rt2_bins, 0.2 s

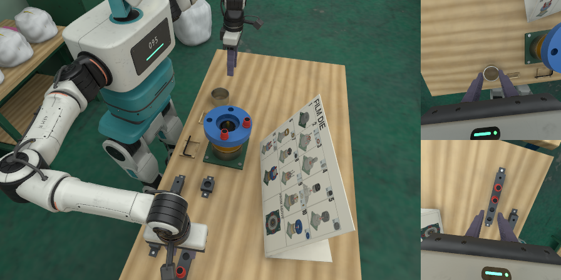R 483 -461 116, -1 1 -100, -96 -27 0, 39. L 340 200 188, 0 0 -100, 19 -98 0, 46. Base. Camera 641 -592 824, -28 54 -79, 90 43 -3

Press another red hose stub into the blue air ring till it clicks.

0 128 106 112 128 127 111 176 128 128 128 128 128 128 164 128 128 128
